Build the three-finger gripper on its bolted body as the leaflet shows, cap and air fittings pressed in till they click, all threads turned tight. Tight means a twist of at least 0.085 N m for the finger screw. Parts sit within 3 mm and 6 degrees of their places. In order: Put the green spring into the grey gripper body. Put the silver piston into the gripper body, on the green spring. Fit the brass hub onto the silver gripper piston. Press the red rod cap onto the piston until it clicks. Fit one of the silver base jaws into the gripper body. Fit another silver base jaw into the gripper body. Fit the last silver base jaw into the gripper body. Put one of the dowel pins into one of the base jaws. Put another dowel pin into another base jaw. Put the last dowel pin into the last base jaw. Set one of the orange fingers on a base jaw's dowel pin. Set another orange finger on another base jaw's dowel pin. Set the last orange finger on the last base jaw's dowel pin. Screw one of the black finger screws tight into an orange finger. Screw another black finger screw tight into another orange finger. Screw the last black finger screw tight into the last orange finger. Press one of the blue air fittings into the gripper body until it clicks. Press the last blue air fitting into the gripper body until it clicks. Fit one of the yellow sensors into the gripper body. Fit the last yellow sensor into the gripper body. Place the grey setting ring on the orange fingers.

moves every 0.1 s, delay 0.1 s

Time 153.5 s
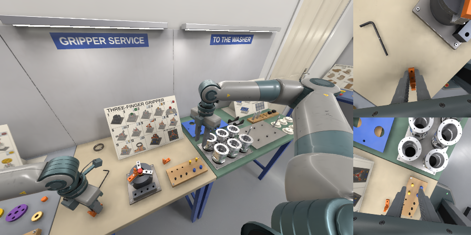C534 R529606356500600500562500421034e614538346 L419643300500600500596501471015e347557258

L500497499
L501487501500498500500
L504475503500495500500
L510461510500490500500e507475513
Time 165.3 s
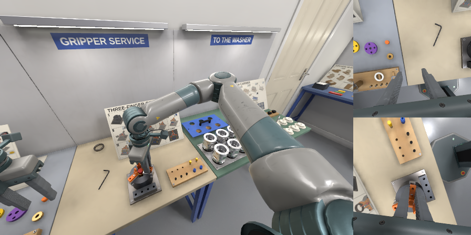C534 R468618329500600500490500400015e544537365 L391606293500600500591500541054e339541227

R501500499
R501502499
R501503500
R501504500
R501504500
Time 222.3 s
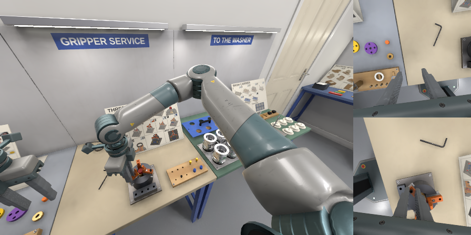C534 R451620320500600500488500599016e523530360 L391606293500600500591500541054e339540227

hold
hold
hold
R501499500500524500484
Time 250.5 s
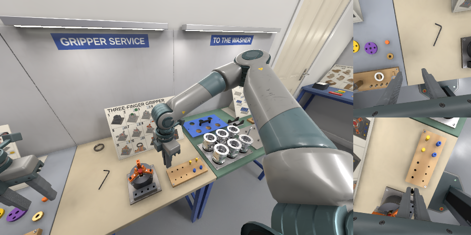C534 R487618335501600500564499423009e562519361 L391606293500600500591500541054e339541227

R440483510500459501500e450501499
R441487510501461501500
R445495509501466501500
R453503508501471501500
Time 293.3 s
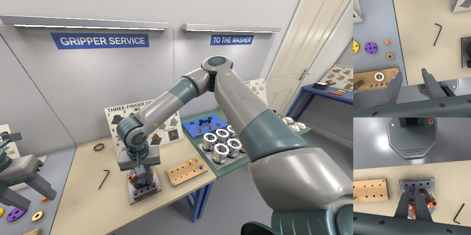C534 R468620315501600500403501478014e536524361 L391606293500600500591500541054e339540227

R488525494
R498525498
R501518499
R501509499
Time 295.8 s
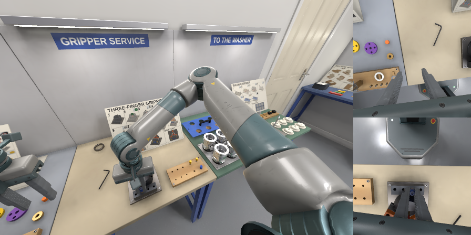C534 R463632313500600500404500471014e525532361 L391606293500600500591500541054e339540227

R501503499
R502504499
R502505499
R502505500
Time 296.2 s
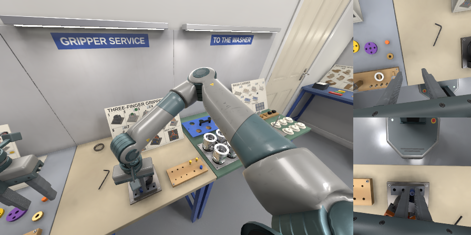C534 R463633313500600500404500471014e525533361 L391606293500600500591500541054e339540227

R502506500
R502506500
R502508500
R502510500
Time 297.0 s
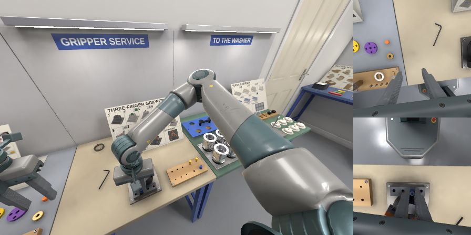C534 R462634313500600501404500471014e524535362 L391606294500600500591500541054e338541227

R502507500
R502504500
R502502500
R502499500
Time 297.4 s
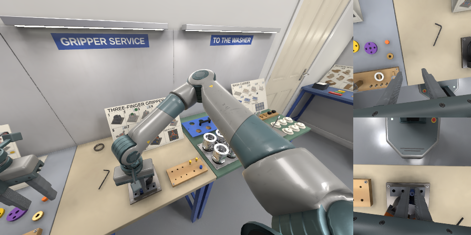C534 R463634313500600500404500471014e525535362 L391606294500600500591500541054e339541227

R502498500
hold
hold
R501498500500500500513
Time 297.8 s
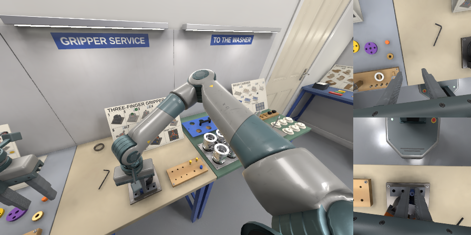C534 R463634313500600500404500471014e525535361 L391606293500600500591500541054e339540227

hold
hold
hold
R501498499
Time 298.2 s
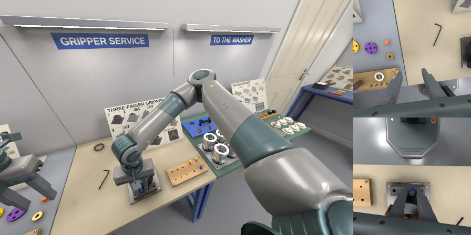C534 R463634313500600500404500471027e525535361 L391606293500600500591500541054e339540227

R502488499e501490498
R503476500e505481497
R513464504500499500500
R525459509500498500500
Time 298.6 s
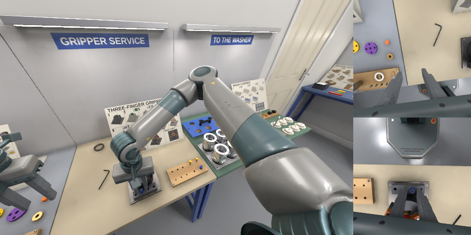C534 R463630313500600500404500471027e525532361 L391606293500600500591500541054e339540227

R541463516
R551473521500497500500
R559486524e571493504
R561495524500497499500e574500503
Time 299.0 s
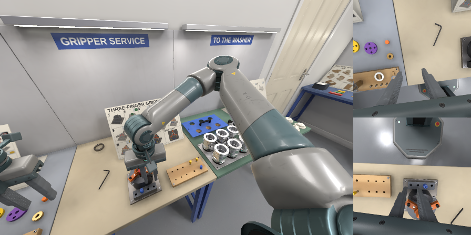C534 R476618319499600500405500468027e541523362 L391606293500600500591500541054e339540227

R562501524500497499500e574504499
R561505524500496499500e576512497
R562509524500496499500e575514492
R561512524e576518488
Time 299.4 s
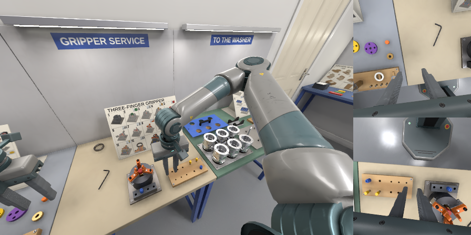C534 R496618327499600500407500464027e566524362 L391606293500600500591500541054e339540227

R561515524500497499500e575521484
R559517524500497500500e574524479
R558521523500497500500e569524475
R555524522
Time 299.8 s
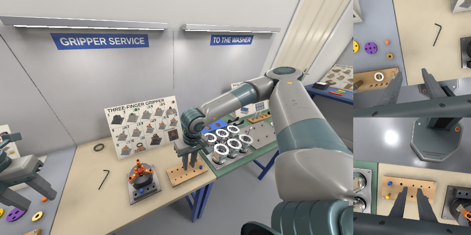C534 R516624336499600500408499461027e593531357 L391606293500600500591500541054e338541227

R546527518501498499500
R534529513
R520528508
R509524503
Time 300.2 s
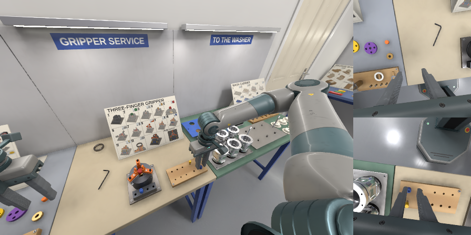C534 R531633342500600500409500459027e611539348 L391606293500600500591500541054e338540227

R503515501
hold
R500501499
hold
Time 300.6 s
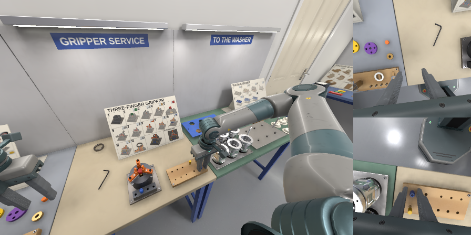C534 R532638342500600500409500459027e613543348 L391606293500600500591500541054e338540227

hold
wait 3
R499499499
hold
hold
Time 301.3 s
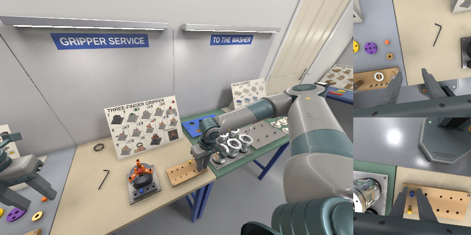C534 R532638342500600500409500459027e612543348 L391606293500600500591500541054e338540227

hold
R500499499500499500474
hold
hold
hold
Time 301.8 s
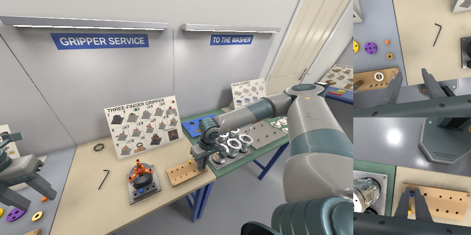C534 R532638342500600500409500458014e612543348 L391606293500600500591500541054e338540227

R500498499
R500491499
R498481498500499500500e500488499
R486471493500494500500e487480506
R470465486500489500500e470473515
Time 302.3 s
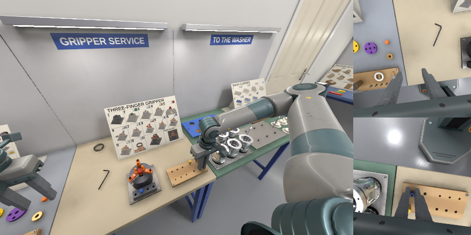C534 R532636342500600500409501458014e612542348 L391606293500600500591500541054e338540227

R454467479500483500500e448472525
R445473475499480500500e434473528
R440479473499478500500e426477528
R438483472499477500500e420479524
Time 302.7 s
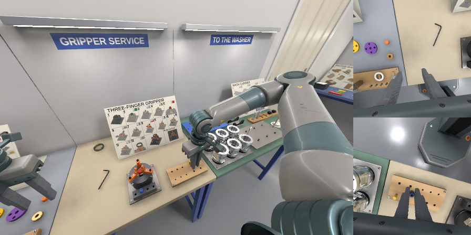C534 R519625337500600501417501444014e598533355 L391606294500600500591500541054e338540227

R437486471500476501500e419483519
R436489471500475501500e418486514
R436492470500476501500e418491509
R436495471500477501500e419495504
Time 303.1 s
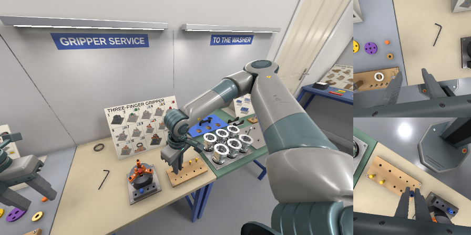C534 R498621327501600500436501423014e570526362 L391606293500600500591500541054e338540227

R439499472499479501500e424500500
R442503474499481501500e430503497
R457513480500486501500e446511498
R473522487500491501500
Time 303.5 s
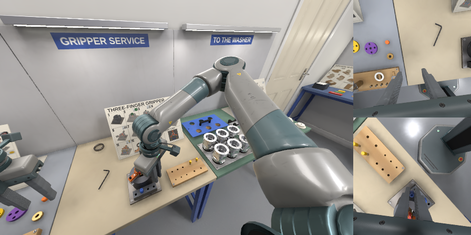C534 R477620318501600500458500409014e544524362 L391606293500600500591500541054e339540227

R489526494
R497524498
R501516500
hold
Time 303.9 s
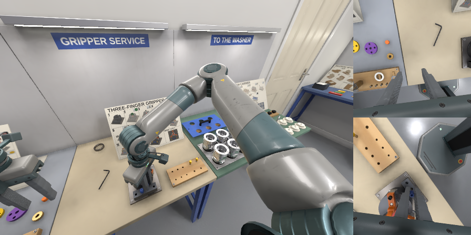C534 R470628315500600500465500406014e534530362 L391606293500600500591500541054e339540227

R501502500
hold
hold
hold
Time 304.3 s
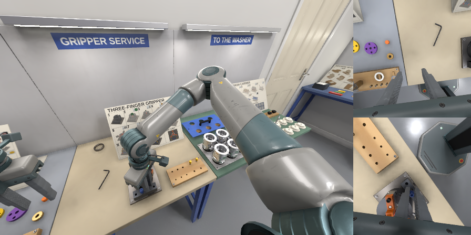C534 R470630315500600500465500406014e533532363 L391606293500600500591500541054e339540227

hold
hold
R502499500
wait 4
R502501499
R502502499
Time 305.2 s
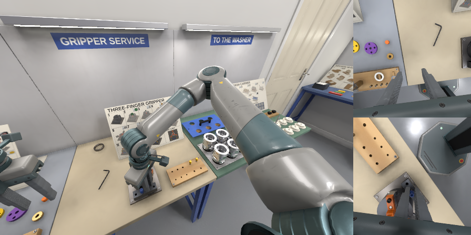C534 R470630315500600500465500406014e533532363 L391606293500600500591500541054e339540227

R503504499
R503505499
R502504500
hold
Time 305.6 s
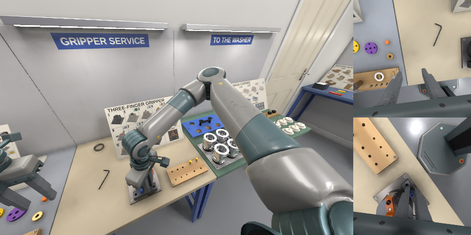C534 R470631315500600500465500406014e533533363 L391606293500600500591500541054e339540227

R500502500
R499502500
R499502499
R500503499
R500504499
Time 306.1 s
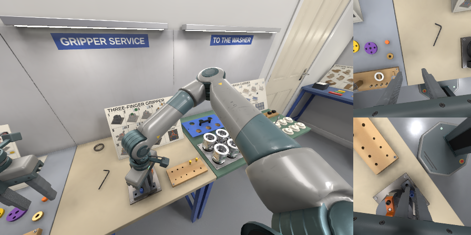C534 R470631315500600500465500406014e533533363 L391606294500600500591500541054e338540227

R501506499
R501508499
R501511499
R501513500
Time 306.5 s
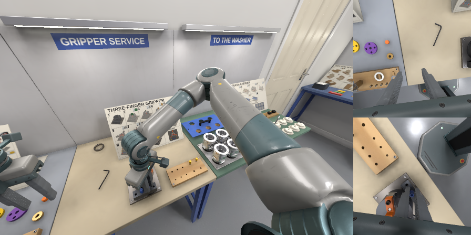C534 R470631315500600501465501406014e533533363 L391606294500600500591500541054e338541227

R501514500
R503516499
R504514499
R502509499
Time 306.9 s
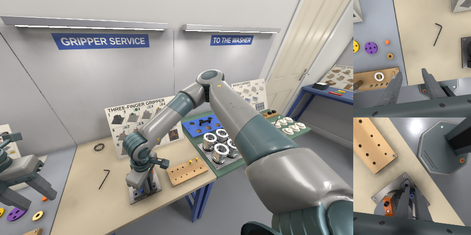C534 R470634315500600500465500406014e533536364 L391606294500600500591500541054e339541227

R502510500
hold
hold
R502508500
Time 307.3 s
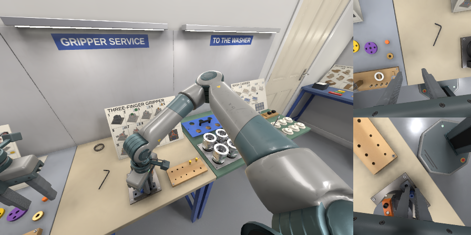C534 R469635316499600500465500406014e533537364 L391606294500600500591500541054e338541227

R502506500e496501499
R502503500
R502501500
R502499500
R502498500
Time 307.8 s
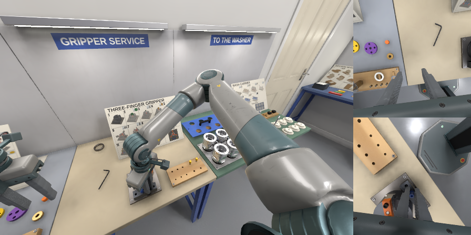C534 R470634315499600500465500406014e533535364 L391606294500600500591500541054e339540227

hold
hold
R501499499500500500500
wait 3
R502499499500500500510
